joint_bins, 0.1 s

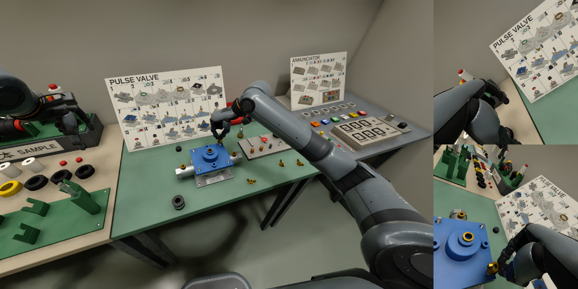R joints 43 45 -31 108 73 -74 -8, 589 -85 123, 0 6 -100, 49 87 5, 0, tips 16 39 123, 24 52 124, 6 45 63, -13 42 57. L joints 70 106 -58 113 -96 66 -134, 521 327 235, 0 0 -100, -97 -26 0, 46, tips 17 -4 124, 27 -89 125, 6 -44 75, -13 -40 66. Torso joints 628. Base. Head -8 45. Camera 131 -11 536, 70 -10 -71, -14 -99 0

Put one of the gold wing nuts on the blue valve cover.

128 127 127 127 127 129 128 1 128 128 128 128 128 128 128 128 128 128 128 128 128 128 128 128 128 128 128 123 128 128 128 128 128 128 128 128 128 128 128 128 128 128 128 128 128 128
